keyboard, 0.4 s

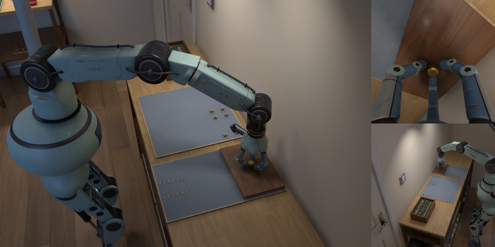R 205 914 785, 0 100 -1, 96 1 28, 31, tips 0 -23 147, 20 12 147, -20 11 147. Base. Camera 952, -2 67 74, 100 3 0

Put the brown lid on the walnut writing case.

> x10 thumb 0 32 -19 index -36 -21 -29 middle 37 -21 -30
